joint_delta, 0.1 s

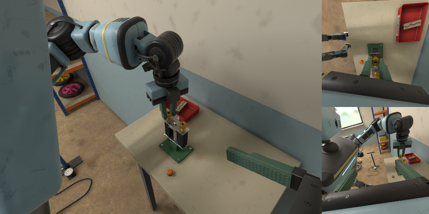R joints 88 33 -10 114 -55 88 -19, 389 -138 325, -20 94 -29, 98 21 0, 110. L joints 146 31 -105 96 -68 88 144, 517 146 155, 0 0 -100, 99 -12 0, 20. Torso joints 366. Base. Camera 303 -190 541, 37 65 -67, 84 -54 -7

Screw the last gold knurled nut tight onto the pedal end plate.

L481505526501484516312480
